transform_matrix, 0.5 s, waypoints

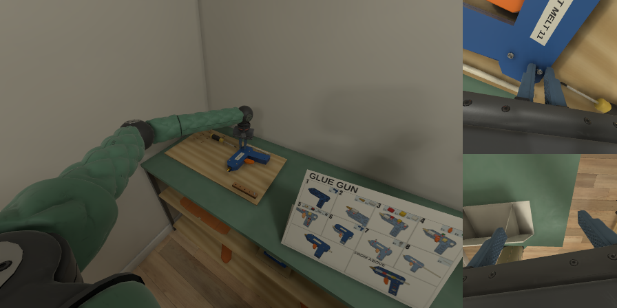R 645 -560 1168, 0 0 -100, 0 -100 0, 110. L 915 237 857, 0 1 -100, -4 100 1, 15. Base. Head 20 40. Camera 143 26 1480, 71 26 -65, 34 -94 -1
right matrix: 1.000 0.000 -0.002 0.645 0.000 -1.000 0.002 -0.560 -0.002 -0.002 -1.000 1.168; gripper: 0.110
left matrix: -0.999 -0.040 -0.004 0.915 -0.040 0.999 0.005 0.237 0.003 0.005 -1.000 0.857; gripper: 0.015
base: 0.000 0.000 0.000
head: 0.347 0.699

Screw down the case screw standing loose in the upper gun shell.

right matrix: 1.000 0.000 -0.001 0.645 0.000 -1.000 0.002 -0.560 -0.001 -0.002 -1.000 1.168
left matrix: -0.398 -0.917 -0.007 0.915 -0.917 0.398 -0.001 0.237 0.003 0.006 -1.000 0.857
base: 0.000 0.000 0.001
